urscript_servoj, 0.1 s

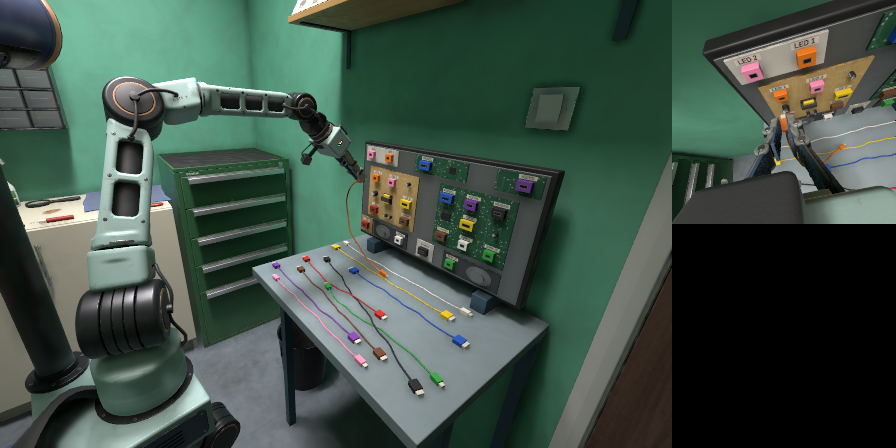R joints -68 32 -76 85 32 41 -2, 686 108 281, 72 -9 -69, -12 -99 0, 12. Torso joints 146. Base. Camera -14 -516 488, 65 67 -37, 72 -69 2
servoj([-1.1789, 0.5517, -1.3351, 1.4904, 0.5618, 0.7081, -0.0426])
rq_move(233)
set_torso([0.146])
set_base([0.000, 0.000, 0.0000])

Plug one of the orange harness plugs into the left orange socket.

servoj([-1.1390, 0.5656, -1.3121, 1.4602, 0.5724, 0.7191, -0.0440])
rq_move(255)
